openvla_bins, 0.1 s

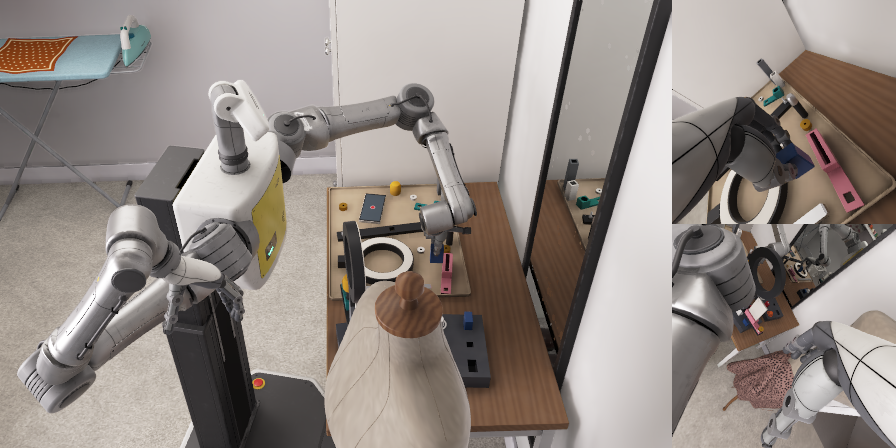R -245 168 1263, -5 88 48, 88 -19 43, 104, tips 9 -10 133, 25 112 135, 7 113 135, -11 113 131. L 293 68 2021, 3 75 66, -11 66 -75, 16, tips 16 -34 134, 25 -67 135, 7 -66 135, -11 -45 61. Base. Camera 1515, -4 -76 -65

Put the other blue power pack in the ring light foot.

128 128 128 128 128 128 255 128 128 128 128 128 128 128 128 128 128 128 128 132 133 116 129 139 138 4 128 128 128 128 128 128 128 128 128 128 128 128 128 128 128
